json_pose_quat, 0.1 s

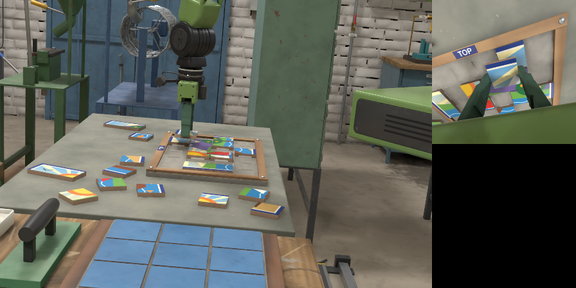R 802 89 37, 0 0 -100, 73 -68 0, 54. Base. Camera -442 1034 391, 74 -63 -24, -63 -77 8
{"arm": {"position": [0.802, 0.089, 0.037], "rotation": [0.001, 0.917, 0.398, -0.001], "gripper": 0.054}, "base": [0.000, 0.000, 0.000]}

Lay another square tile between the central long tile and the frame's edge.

{"arm": {"position": [0.791, 0.119, 0.031], "rotation": [0.001, 0.912, 0.410, -0.001], "gripper": 0.043}}
